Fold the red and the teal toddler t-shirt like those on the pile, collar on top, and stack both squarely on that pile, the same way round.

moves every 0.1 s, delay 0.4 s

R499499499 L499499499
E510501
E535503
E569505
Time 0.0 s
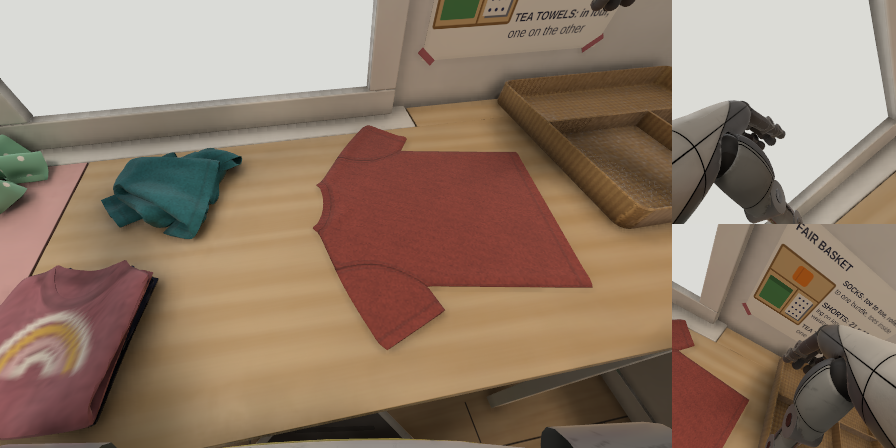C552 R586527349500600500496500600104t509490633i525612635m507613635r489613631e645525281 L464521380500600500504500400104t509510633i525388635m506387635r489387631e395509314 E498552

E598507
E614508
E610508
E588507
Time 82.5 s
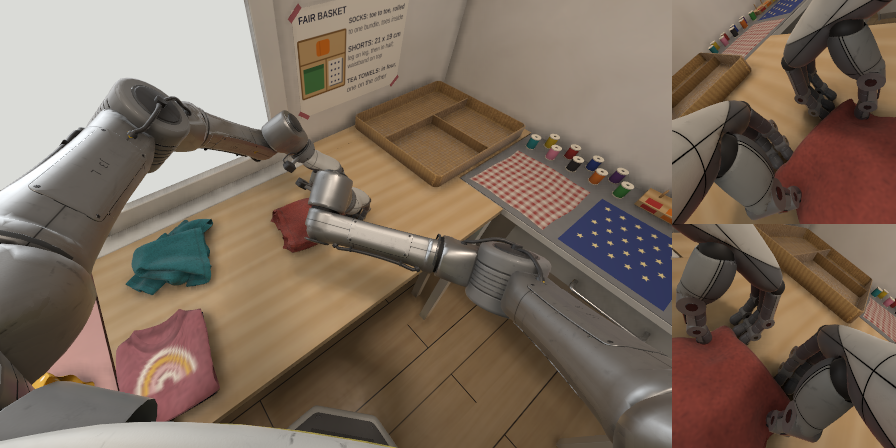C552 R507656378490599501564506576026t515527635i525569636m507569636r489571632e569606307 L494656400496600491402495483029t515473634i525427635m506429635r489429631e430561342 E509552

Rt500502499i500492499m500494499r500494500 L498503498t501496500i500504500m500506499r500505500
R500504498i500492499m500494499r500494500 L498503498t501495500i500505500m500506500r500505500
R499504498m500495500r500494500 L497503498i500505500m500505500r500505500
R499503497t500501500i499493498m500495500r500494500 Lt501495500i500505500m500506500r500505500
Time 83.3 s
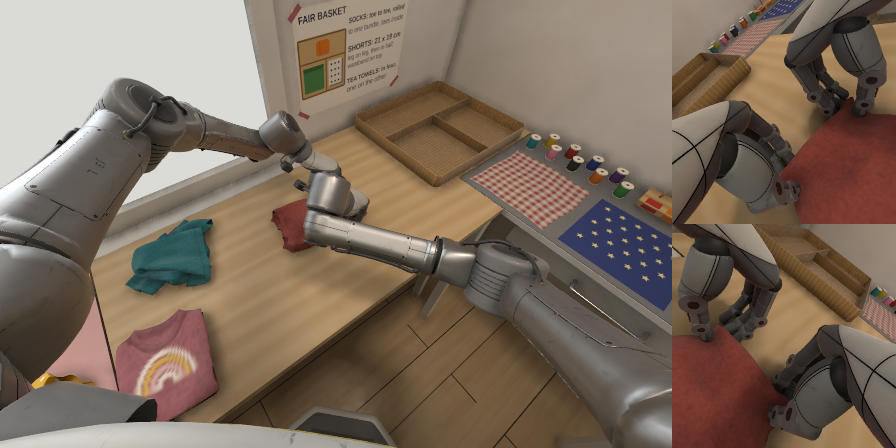C552 R506656376490599502565505576009t515531634i526557636m507556636r489556632e569606306 L492656400496600491402495483014t516468634i525435636m507439636r489441631e429560341 E509552

R499503497t506542479i493474487m498485492 L497504498i500509499
Rt505542479i493474486 Lt501495499i499506498m499504498
Rt506542478i492474485m498483491 Lt503477493i497514494m499509495
Rt506543478i492474486m496482491 Lt505461484i494521490m498514492
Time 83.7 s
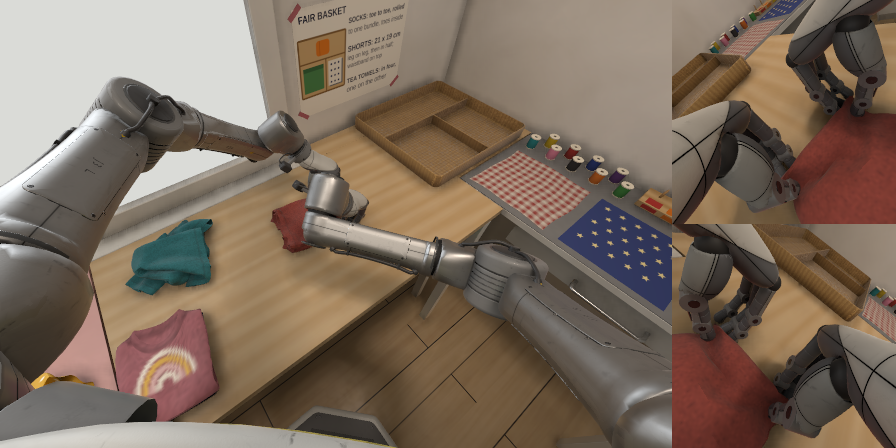C552 R505656376490599502565505576004t516535634i525554636m507556636r489552632e569606306 L492656399497600491402495483009t516467634i525440637m507444637r489448632e428560341 E509552

Rt506543478 Lt506454477i494524487m498516491
Rt506543478 Lt506455477i493524487
Rt506543478 Lt506456477
Rt506544478 Lt506456477i493526486
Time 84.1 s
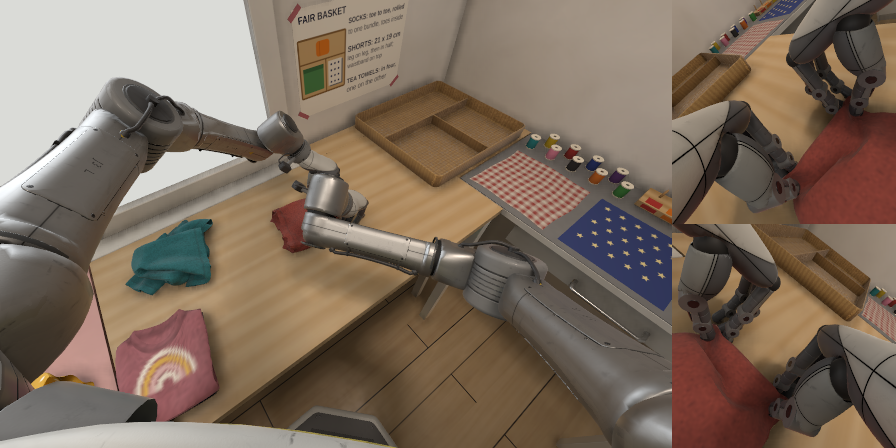C552 R505656376490599502565505576002t516536633i526553635m509556637r489552632e568606306 L492656399497600491402495483003t516466634i525447635m507446637r489449632e428560341 E509552

Rt506544478 Lt506456477
Rt506544478 L499503498t506456477
R499501498t506544477 L498501498t506456477i492527486
R498498498t506544477m498481490 L497498498500499500500t506456477
R497493497500499500500t506544477 L496492498t506456477m497518490
R496487497500498500500t506544477 L496486498500498500500t506455477
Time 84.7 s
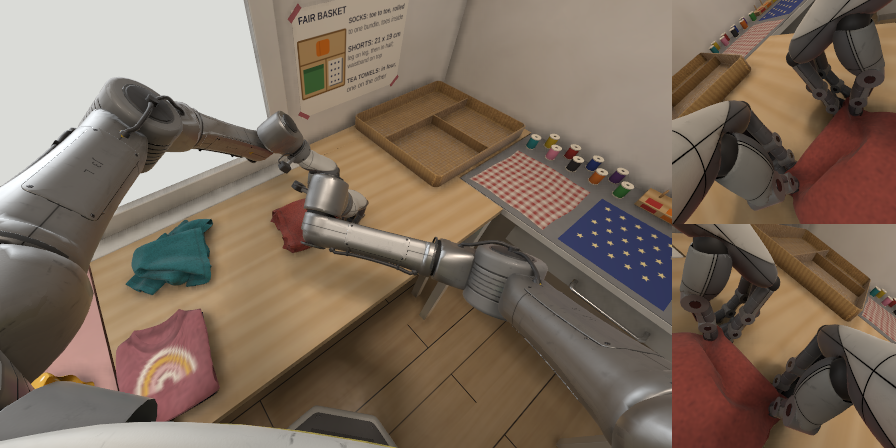C552 R505656376490599502565505576002t516537634i526554636m507556637r489552632e568606306 L491656399497600491402495483002t516463634i525445636m508445637r489449632e428560341 E509552

R496482497500498500500t506544477e500491506 L495481497t506455477
R497479496500498500500t506544477 L495479496500498500500t506455476
R499478497500497499500t506544477 L494478496500497500500t506455476
R500477498500495499500t506544477 L494477495501495500500t506455476
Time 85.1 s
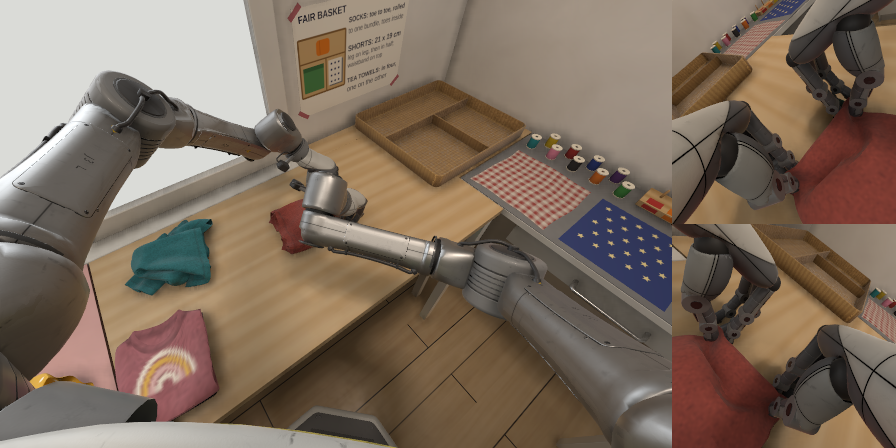C552 R504654375490599502564505577002t516537634i526554636m508556638r489552632e568606305 L490654398497599490402495482001t516463634i526446636m508445637r489449632e426558340 E509552

R501476498501492499500t506544477e512483511 L493475494501493499500t506455476
R502475497501490499500t506544477e518476514 L493473492501491499500t506455476
R503473495501490499500t506544477e517478511 L493472489501489499500t506455476
R503472494501490499500t506544477e514483507 L493471488501489498500t506455476
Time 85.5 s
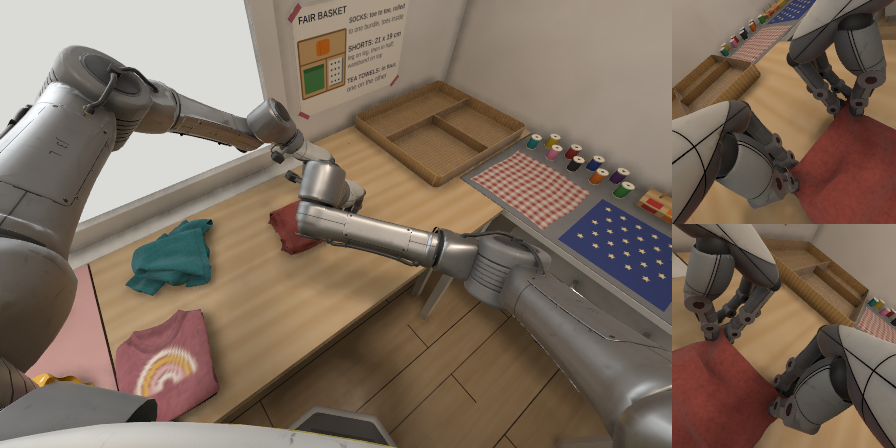C552 R503645374491600502561504579002t516537634i526553636m508556638r489552632e569603308 L488645397497600491403495478001t516462634i526446636m508444638r489449632e421550340 E509552

R503472494501489499500t506544477 L494471487501490498500t506455476
R504472494501489498500t506544477 L496472487501489498500t506455476
R505473493501489498500t506544477 L498473485502488499500t506455476
R506476493502489499500t506544477 L499474485502489499500t506455476
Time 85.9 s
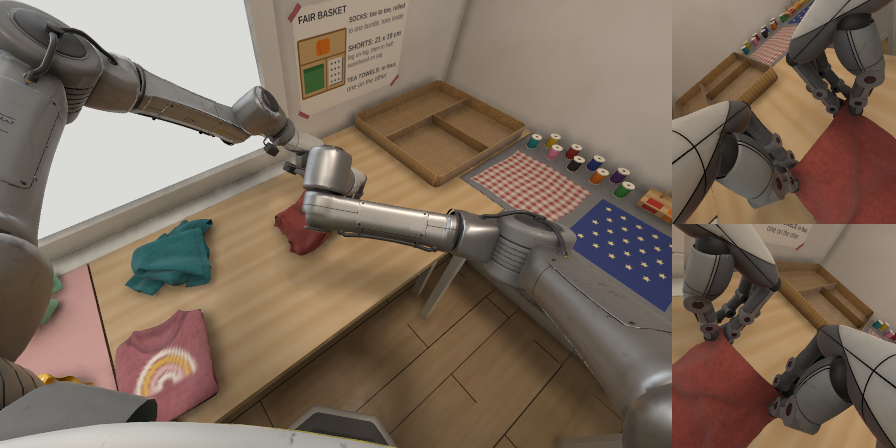C552 R504634373492600502549502587002t516537634i526554636m508556638r489552632e575595312 L485634393500600492407497464001t516462634i526446636m508444638r489449632e413538337 E509552

R505485494501492500500t506544477 L500483490501493499500t506455476
R503494497500497500500t506544477 Lt506455476
Rt506544477 Lt506455476
Rt506544477 Lt506455476
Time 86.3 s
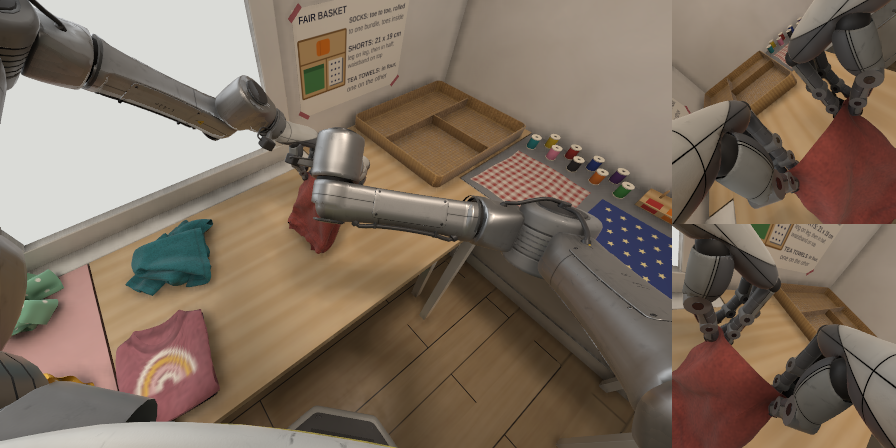C552 R505623371494600504534499594002t516537634i526554636m508557638r489552632e581589314 L484623388504600496414501449001t516462634i526446636m508444638r489449632e406525333 E509552

Rt506544477 Lt506455476
Rt506544477 Lt506455476
Rt506544477 Lt506455476
Rt506544477 Lt506455476
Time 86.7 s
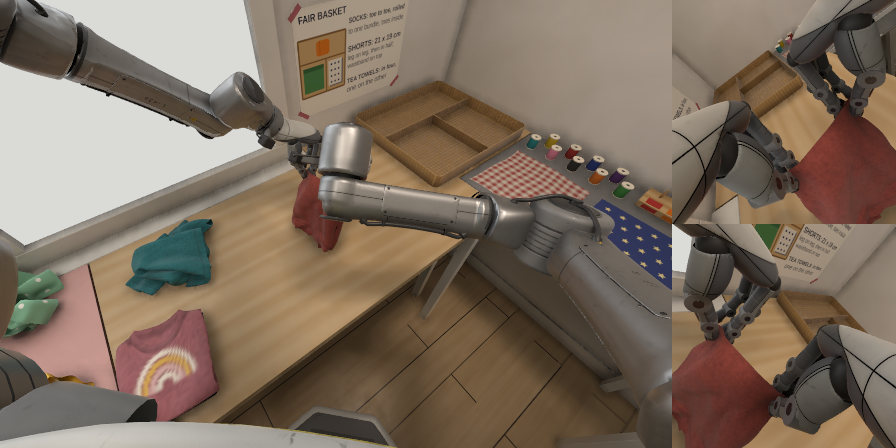C552 R506620370494600504530498595002t516537634i526554636m508557638r489552632e584588314 L484620387505600496416502445001t516462634i526446636m508444638r489449632e405520331 E509552

Rt506544477 Lt506455476
Rt506544477 Lt506455476
Rt506544477 Lt506455476
Rt506544477 Lt506455476
